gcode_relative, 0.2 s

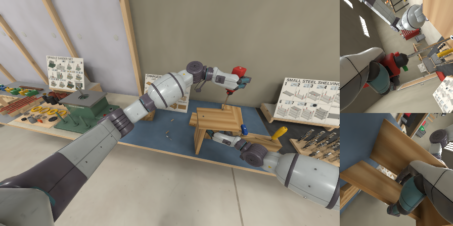R 745 -149 923, 97 24 0, -24 97 -2, 74, tips 21 8 154, 29 102 155, 6 103 154. L 786 -228 1203, 49 -87 -5, 86 49 -12, 0, tips 13 -56 141, 27 -38 131, 8 -43 97. Base. Head 13 41. Camera 203 19 1442, 74 17 -66, 22 -98 0

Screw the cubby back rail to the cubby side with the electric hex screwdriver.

T1 G91 G1 X0.0 Y0.0 Z0.0 A0.0 B0.0 C0.0 S59.7
T2 G91 G1 X-0.9 Y0.2 Z-1.7
